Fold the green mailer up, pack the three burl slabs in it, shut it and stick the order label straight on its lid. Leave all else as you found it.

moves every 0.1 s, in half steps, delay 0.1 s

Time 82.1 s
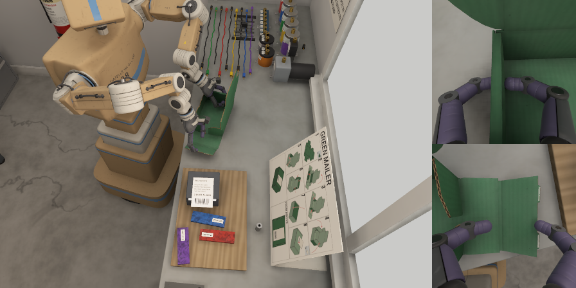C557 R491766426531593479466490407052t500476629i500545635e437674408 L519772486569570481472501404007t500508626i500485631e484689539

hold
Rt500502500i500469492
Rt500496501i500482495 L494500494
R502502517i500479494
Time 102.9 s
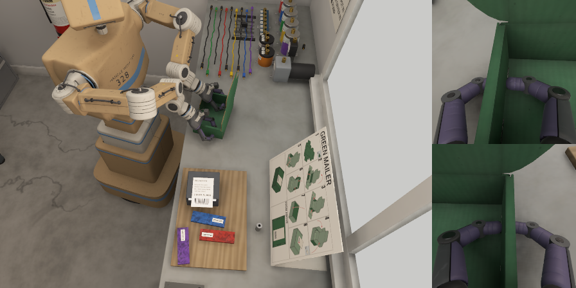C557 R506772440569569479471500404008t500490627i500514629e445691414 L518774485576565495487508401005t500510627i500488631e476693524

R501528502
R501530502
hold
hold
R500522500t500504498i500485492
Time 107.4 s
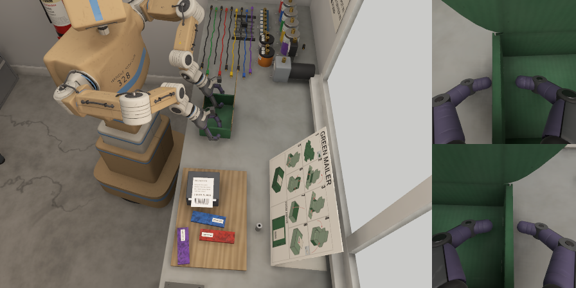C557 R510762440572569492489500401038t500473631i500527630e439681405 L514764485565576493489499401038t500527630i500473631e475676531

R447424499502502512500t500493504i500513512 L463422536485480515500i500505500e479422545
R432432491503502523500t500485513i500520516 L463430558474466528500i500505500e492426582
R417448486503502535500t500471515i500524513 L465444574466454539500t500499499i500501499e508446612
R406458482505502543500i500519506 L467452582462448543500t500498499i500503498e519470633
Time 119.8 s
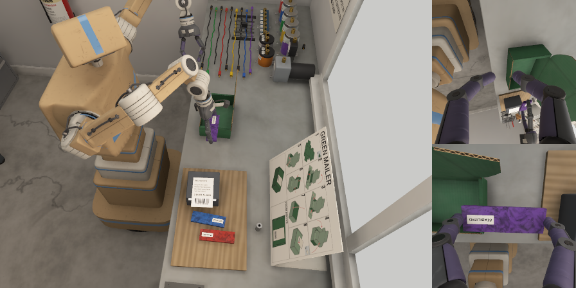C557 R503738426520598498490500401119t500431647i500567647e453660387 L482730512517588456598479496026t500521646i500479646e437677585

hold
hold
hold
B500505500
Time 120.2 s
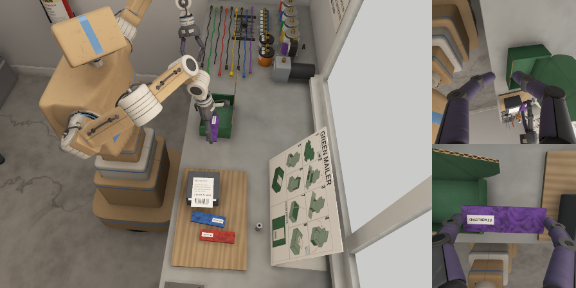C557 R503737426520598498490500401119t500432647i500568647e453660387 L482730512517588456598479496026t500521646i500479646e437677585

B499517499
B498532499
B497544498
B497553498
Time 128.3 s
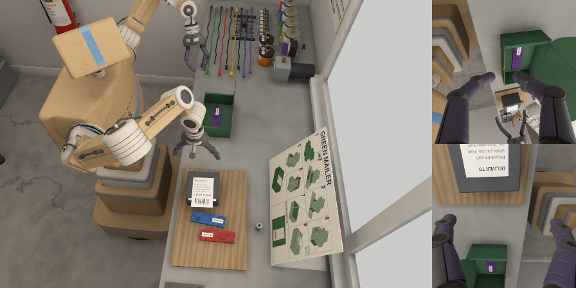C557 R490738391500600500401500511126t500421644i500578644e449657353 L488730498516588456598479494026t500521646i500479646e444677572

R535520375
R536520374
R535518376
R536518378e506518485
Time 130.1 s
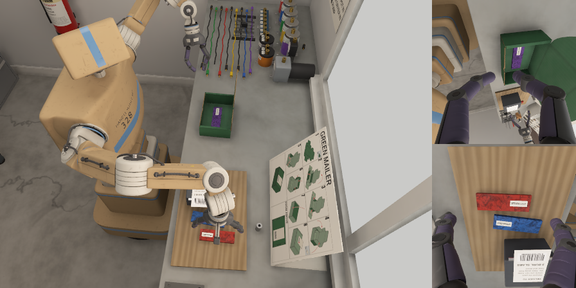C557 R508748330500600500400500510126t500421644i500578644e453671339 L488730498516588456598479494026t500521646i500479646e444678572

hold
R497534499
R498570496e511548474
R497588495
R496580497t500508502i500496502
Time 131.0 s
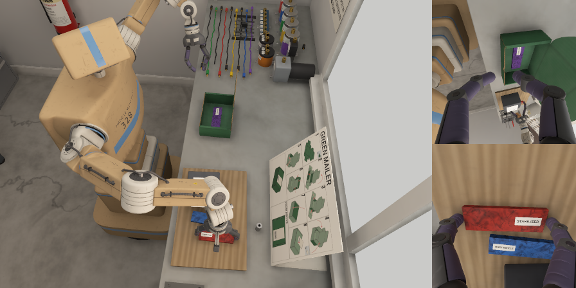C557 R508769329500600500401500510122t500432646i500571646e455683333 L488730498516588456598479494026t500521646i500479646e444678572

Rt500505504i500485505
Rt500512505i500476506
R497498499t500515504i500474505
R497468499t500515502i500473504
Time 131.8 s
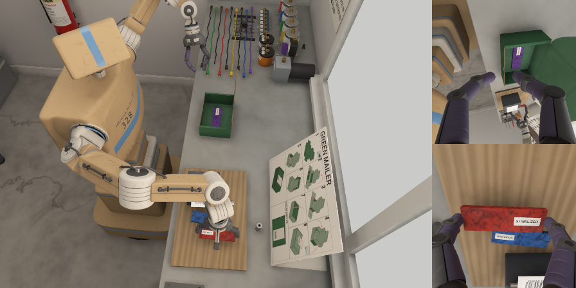C557 R508758329500600500400500510119t500432647i500568647e454677335 L488730498516588456598480494026t500521646i500479646e444678572

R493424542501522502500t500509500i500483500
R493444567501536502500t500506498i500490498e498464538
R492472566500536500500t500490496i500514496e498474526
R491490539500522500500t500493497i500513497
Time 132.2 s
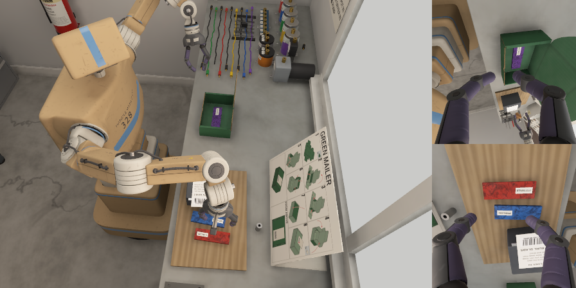C557 R508742339500600500404500528071t500451649i500539649e452667342 L488730498516588456598480494026t500521646i500479646e444678572

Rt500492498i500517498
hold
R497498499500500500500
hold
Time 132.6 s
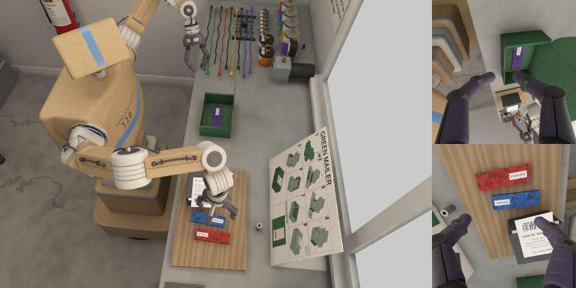C557 R507742342500600500406500534097t500442646i500556647e452667342 L488730498516588456598479494026t500521646i500479646e444678572

hold
R494504494500496500500t500488500i500513500
R492510481500492500500t500483498i500521497
R491514475500490500500t500485498
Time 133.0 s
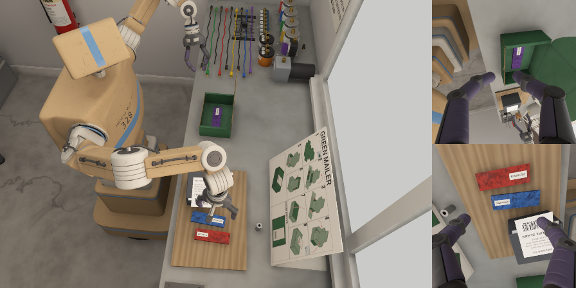C557 R507742341500600500406500533113t500435647i500565647e451667341 L488730498516588456598479494026t500521646i500479646e444678572

R490516473500488500500t500491498
R488516474500488500500t500493498
R488516474500488500500t500496499
R491516475500488500500t500499500
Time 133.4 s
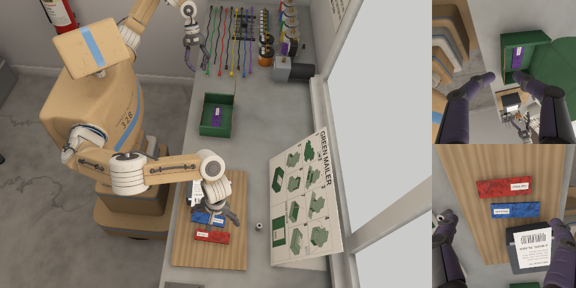C557 R506745336500600500403500526126t500422644i500578644e450668338 L488730498516588456598479494026t500521646i500479646e444678572

R491516475500488500500t500501500
R491514475500490500500
R491514475500490500500
R492510481500492500500
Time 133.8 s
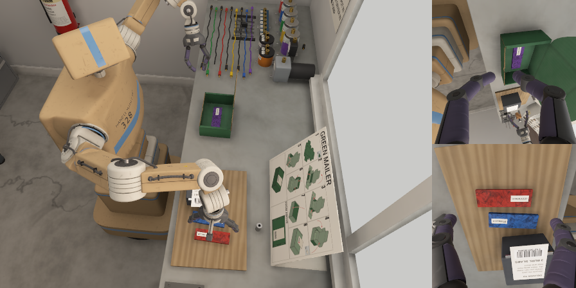C557 R504749331500600500401500517126t500421643i500578644e449671334 L488730498516588456598479494026t500521646i500479646e444678572

hold
hold
hold
hold
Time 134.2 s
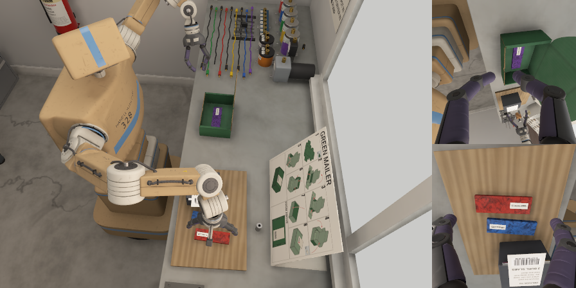C557 R504751329500600500401500514126t500421643i500578644e449671334 L488730498516588456598479494026t500521646i500479646e444678572

R498518501
R498538501
R497550499
R497550499e507536483
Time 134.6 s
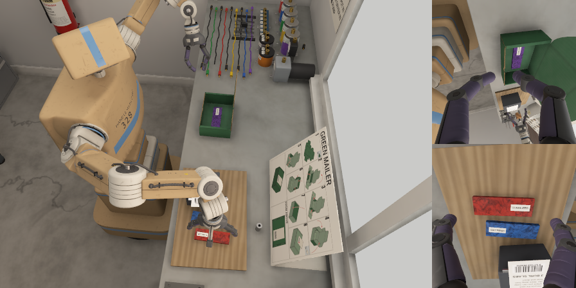C557 R504756329500600500401500514126t500421643i500578644e449673333 L488730498516588456598479494026t500521646i500479646e444678572

R496548502e508538485
R496546502e509538486
R498540501e509534491
R497528499
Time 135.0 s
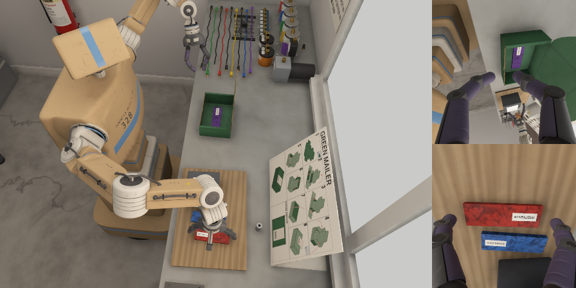C557 R504767329500600500401500514126t500421643i500578644e451681329 L488729498516588456598479494026t500521646i500479646e444678572

R497516499
hold
hold
Rt500507503i500495503
Rt500513503i500489503
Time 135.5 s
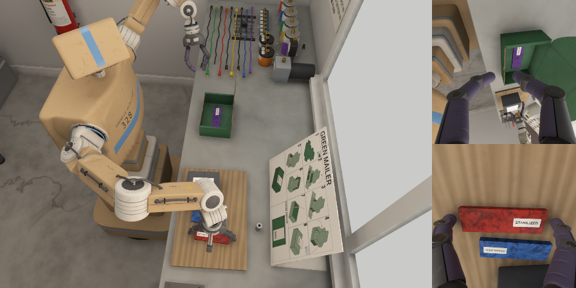C557 R504769329500600500401500514126t500421643i500578644e451683328 L488730498516588456598479494026t500521646i500479646e444678572

Ri500489502
Rt500509501i500490501
R496500500500500500500t500510501i500487501
Rt500505502i500494502
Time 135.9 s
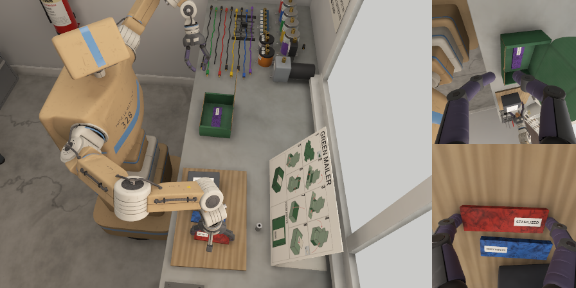C557 R504769329500600500401500514123t500430645i500570646e451683328 L488730498516588456598479494026t500521646i500479646e444678572

Rt500506503i500485504
Rt500512504i500476505
Rt500514504i500473505
Rt500517503i500473503
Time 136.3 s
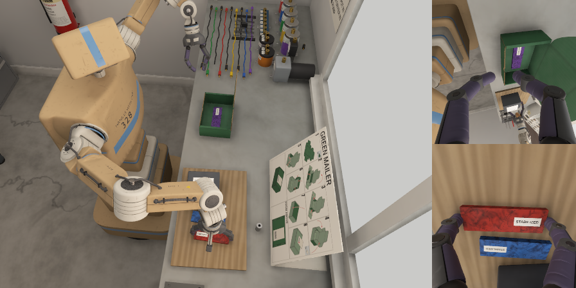C557 R504769329500600500401500514120t500431646i500567647e451683328 L488730498516588456598479494026t500521646i500479646e444678572

hold
Ri500474503
R497502499
R497500499
R497486499
R497470499
R497446499
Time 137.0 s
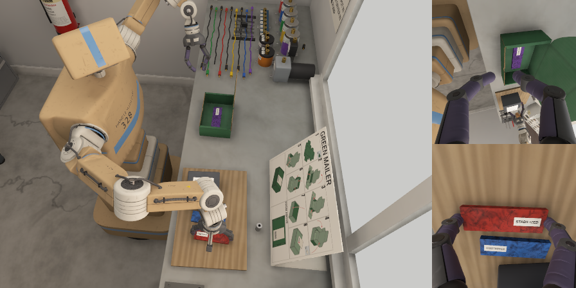C557 R504767329500600500401500514119t500431646i500567646e451682328 L488730498516588456598480494026t500521646i500479646e444678572

R496432500
R496424502
R497426504500502500500
R497424515500508500500
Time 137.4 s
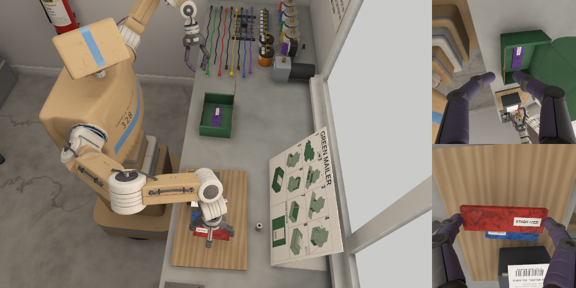C557 R504752329501600500401501515119t500431646i500567646e449674331 L488730498516588456598479494026t500521646i500479646e444678572

R497430531500516500500e503458539
R496448556500528500500e501458540
R495468575500540500500e501466536
R495484584501544502500e506480533
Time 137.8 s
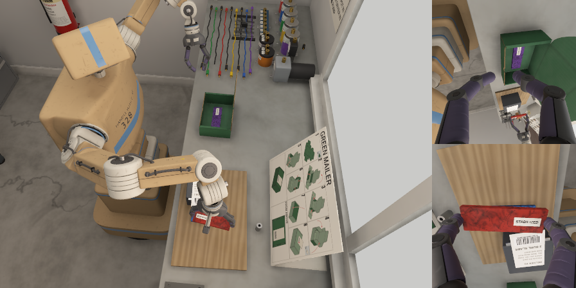C557 R504742337501600500404501529119t500431646i500567646e448668336 L488730498516588456598479494026t500521646i500479646e444678572

R495490584501546502500e511486533
R495494584500546500500e513490532
R495494587502546499500e513492532
R495494587502546499500e515494537
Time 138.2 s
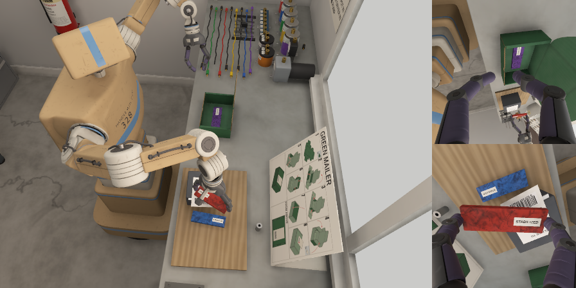C557 R503740357500600499421501562119t500431646i500567646e450663344 L488730498516588456598480494026t500521646i500479646e444678572

R495492584503546501500e517494541
R496494586503546501500e518496545
R495494584502546499500e515494549
R495494582500546500500e516498551
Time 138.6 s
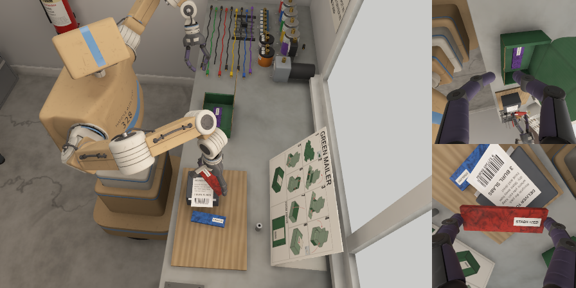C557 R503740375500600500445500583119t500431646i500567646e453662352 L488730498516588456598480494026t500521646i500479646e444678572

R495492584500546500500e516498555
R495494582502546499500e515498558
R495494582502546499500e513502559
R495492584502546499500e512502564
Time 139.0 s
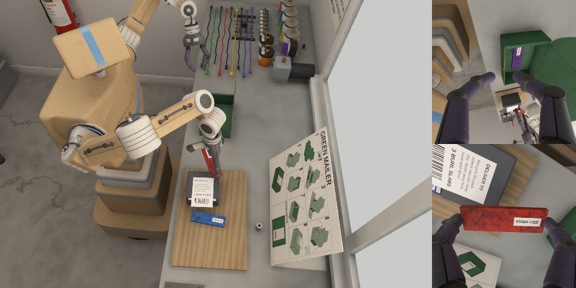C557 R503738393500600499475501597119t500431646i500567646e455661364 L488730498516588456598479494026t500521646i500479646e444678572

R495494584502546499500e510504569
R495494584503546501500e507506571
R496494577503542501500e503506569
R497494549502528499500
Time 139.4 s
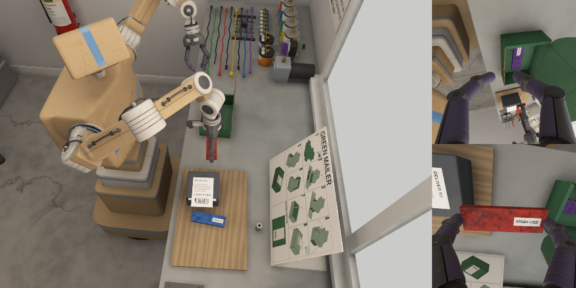C557 R503738408500600500504500600119t500431646i500567646e456661374 L488730498516588456598479494026t500521646i500479646e444678572

hold
hold
Rt500516503i500473503
hold
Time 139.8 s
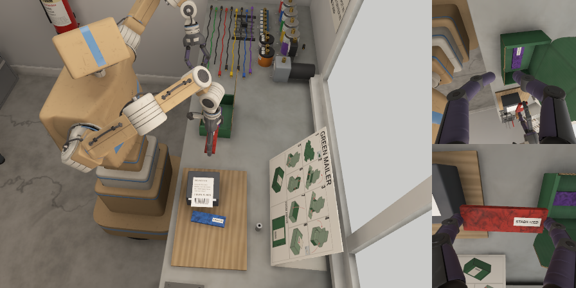C557 R503737413500600500512500599119t500431646i500567646e456661379 L488730498516588456598479494026t500521646i500479646e444677572

hold
hold
R495498496
hold
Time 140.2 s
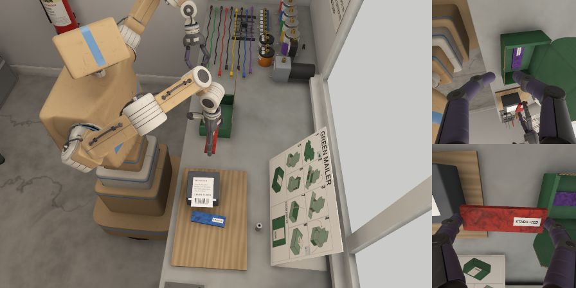C557 R503737413500600500512500599119t500431646i500567646e456661379 L488730498516588456598479494026t500521646i500479646e444678572

hold
hold
B500503500
B499512500
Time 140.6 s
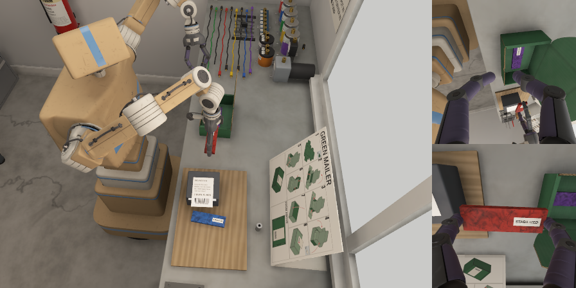C557 R503738413500600500512500599119t500431646i500567646e456661379 L488730498516588456598479494026t500521646i500479646e444678573

B498526501
R497496504 B497539501
B496550501
B496557501
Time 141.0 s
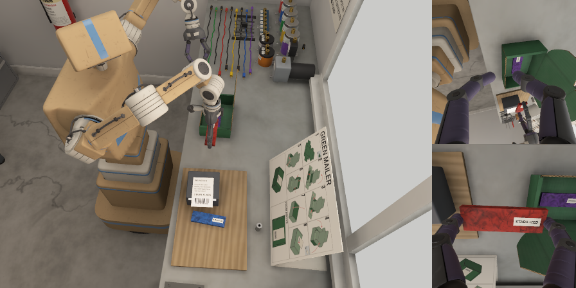C557 R503737427500600501511499599119t500431646i500567646e457661394 L488730513516588456598479494026t500521646i500479646e444678587

B496560501
B496559501
B496556502
B496549502
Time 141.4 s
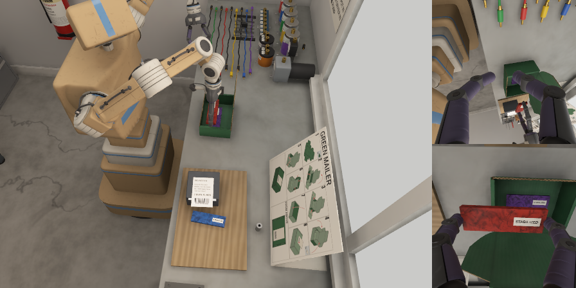C557 R504737449500600500511500599119t500431646i500567646e457661413 L488730535516588456598479495026t500521646i500479646e444678606

R497498495500500500500 B497538501
B498525500
hold
hold
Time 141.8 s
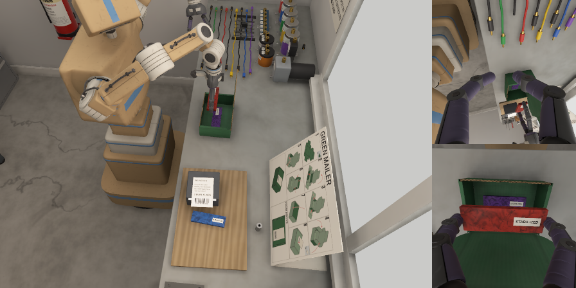C557 R504737464500600500511500599119t500431646i500567646e458661430 L488730550516588456598479495026t500521646i500479646e444677623

R495498496
hold
hold
hold
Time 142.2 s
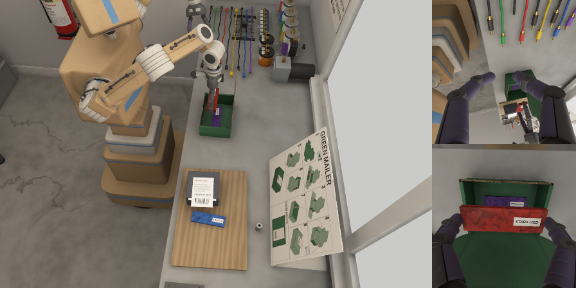C557 R504737463500600500511500599119t500431646i500567646e458661430 L488730549516588456598479495026t500521646i500479646e444678623

hold
hold
R508538498
R520578498
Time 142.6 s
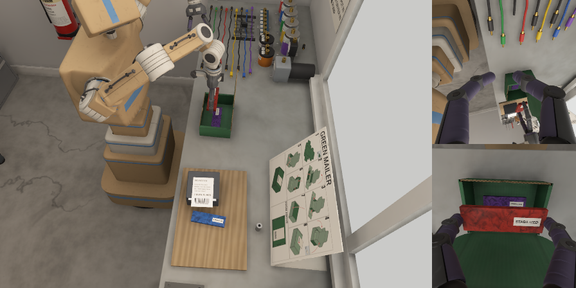C557 R504740463500600500511500599119t500431646i500567646e459663430 L488729549516588456598479495026t500521646i500479646e444677623

R520592498
R511584499
R502578499
R499574498
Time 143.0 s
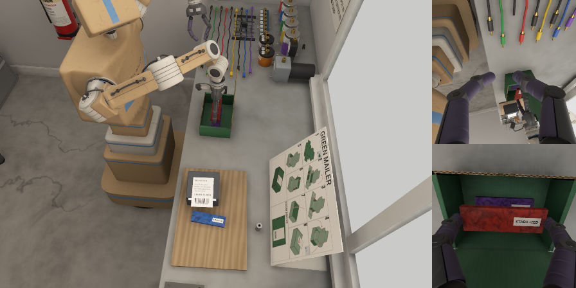C557 R508759463500600500511500599119t500431646i500567646e466674429 L488730549516588456598479495026t500521646i500479646e444678623

R499560498
R499540498t500512503i500479504
R497518499t500504501i500493502
Rt500499500i500501500
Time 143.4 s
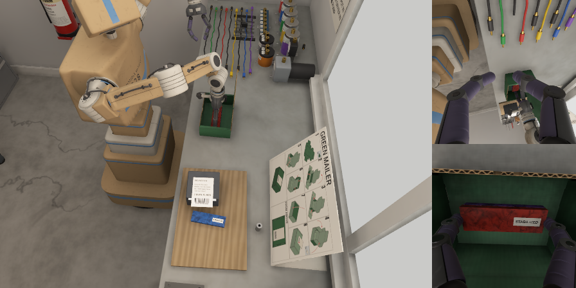C557 R508768463500600500511500599119t500431646i500567646e468679428 L488730549516588456598479495026t500521646i500479646e444678623

Rt500497500i500503500
Rt500496500i500505500
Rt500494499i500508499
Rt500497500i500505500
Rt500499500i500502500
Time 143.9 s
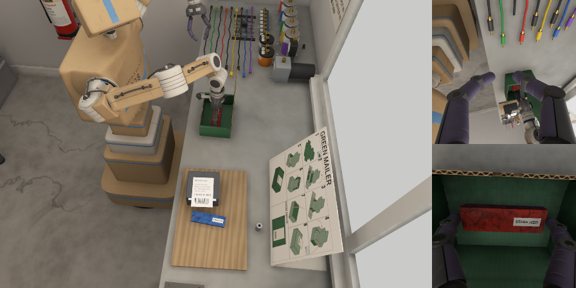C557 R508769463500600500511500599126t500425646i500573646e468680428 L488730549516588456598479495026t500521646i500479646e444678623

hold
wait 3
R496452497
R495410496500498500500t500496498i500503498e475446509
R491392491503486496500
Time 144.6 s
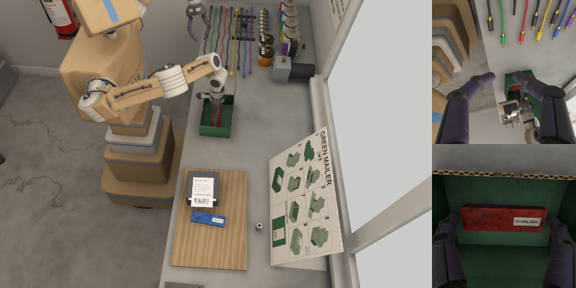C557 R508763463500600500511500599126t500424646i500575646e466674428 L488730549516588456598480495026t500521646i500479646e444677623

R484408483506470494500t500497498
R478434476509454491500
R473460471509444488500
R472476470510438485500
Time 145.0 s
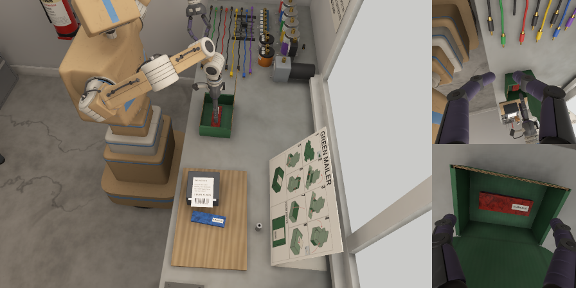C557 R505747461504600504491496600126t500421644i500578644e461665421 L488730549516588456598479495026t500521646i500479646e444677623

R471482468510436485500
R471484468511438487500e468486429
R472484470511438487500
R472484470511438487500
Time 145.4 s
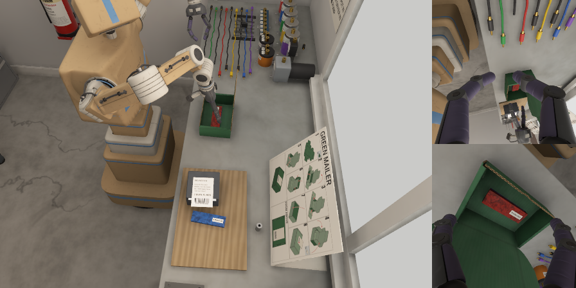C557 R500743455511598515449493585126t500421643i500578644e454661405 L488730549516588456598480495026t500521646i500479646e444678623

R471484468511438487500
R473484467511438487500
R473484467510436485500
R474484469510436485500
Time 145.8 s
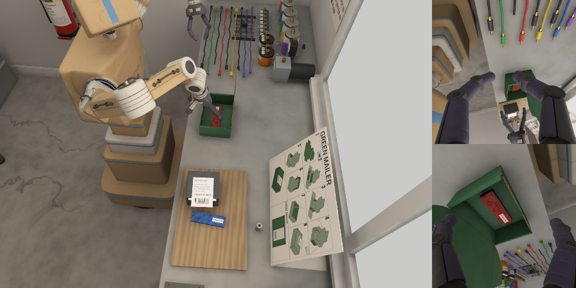C557 R495740449511596527416494554126t500421643i500578644e447661391 L488730549516588456598479495026t500521646i500479646e444678623

R475484470509442488500
R483488482505464493500e483500482
R492496493503486496500e494496497
Re502498504
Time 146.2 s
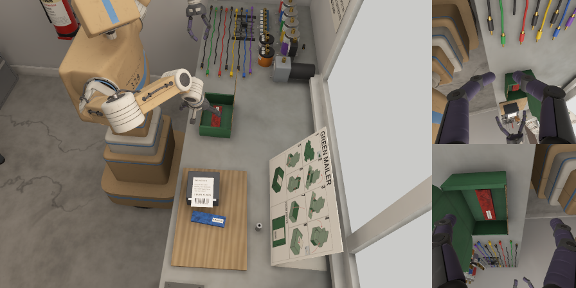C557 R490737444507593537402500518126t500421643i500578644e440662382 L488730549516588456598479495026t500521646i500479646e444678623

R498498501500500500500
hold
hold
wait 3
B500496500
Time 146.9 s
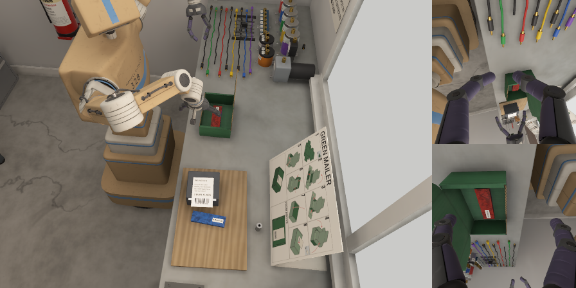C557 R490738444507593537402500517126t500421643i500578644e441662382 L488730549516588456598479495026t500521646i500479646e444678623

B501485500
B503469499
R500498491 B504455498
B505446498
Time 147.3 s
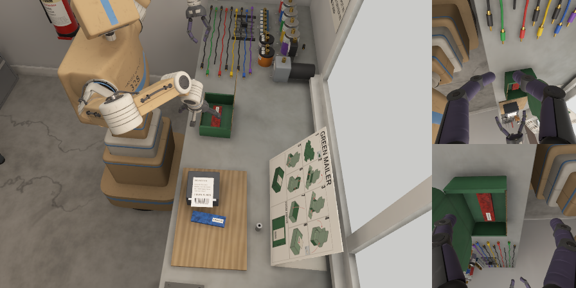C557 R490737439507593537402500517126t500421643i500578644e440662376 L488730544516588456598479495026t500521646i500479646e444677616

B505444498
B504449498
B503458498
B502471499
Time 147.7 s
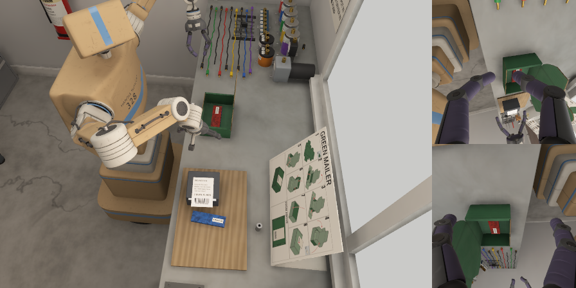C557 R490738412507593537402500518126t500421643i500578644e440661350 L489730517516588456598480494026t500521646i500479646e445678590

R497498504 B501487500
hold
hold
hold
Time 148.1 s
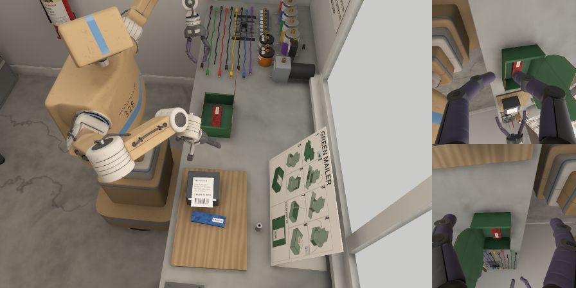C557 R490737408507593537402500518126t500421643i500578644e440661347 L488730513516588456598479494026t500521646i500479646e445678587

R497498495
hold
hold
hold
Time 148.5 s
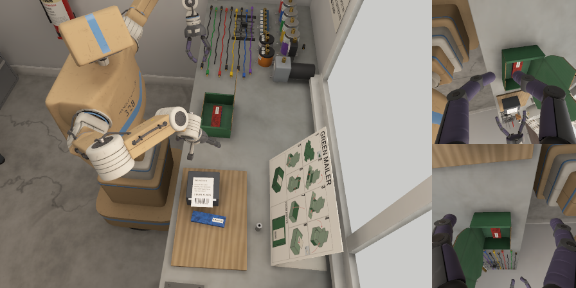C557 R490738408507593537402500518126t500421643i500578644e440662346 L488730512516588456598479494026t500521646i500479646e445678587

R504504457e497520477
R512512412e489538454
R514518388e486544449
R513518386e489542458
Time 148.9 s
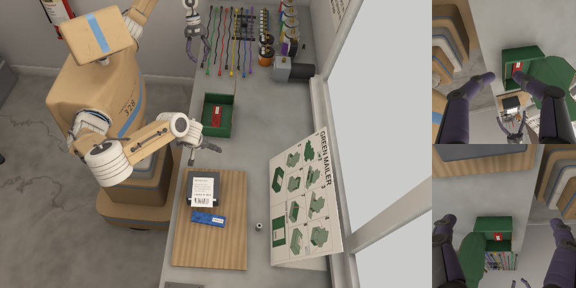C557 R491739399507593537402500518126t500421643i500578644e438665341 L488730513516588456598479494026t500521646i500479646e445678587

R514518390e492538468
R514516390e495530478
R514516390
R515516389
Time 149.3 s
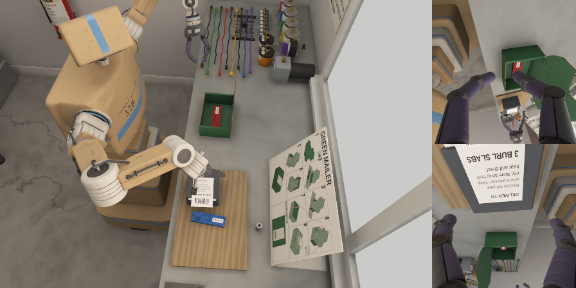C557 R494743373507592538402500518126t500421643i500578644e435674333 L488730512516588456598479494026t500521646i500479646e445678587

R515518389
R515516389
R514516388
R515516397
